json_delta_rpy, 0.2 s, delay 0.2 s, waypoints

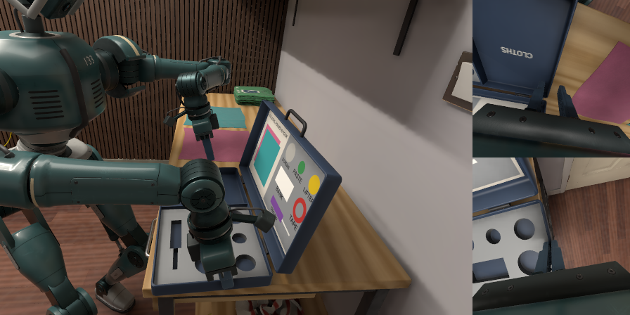R 634 -92 40, 19 16 -97, 62 -78 0, 4. L 383 223 80, 21 16 -96, -63 78 -1, 26. Base. Camera 788 -405 474, -40 79 -47, 87 49 8

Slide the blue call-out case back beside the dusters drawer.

{"right": {"position": {"x": -1.2, "y": 0.2, "z": 2.9}, "rotation": {"roll": 0.4, "pitch": 0.2, "yaw": 0.2}, "grip": 0.00}, "left": {"position": {"x": 0.0, "y": 0.0, "z": -35.0}}, "base": {"forward": -0.2, "left": 0.2, "turn_left": 0.0}}
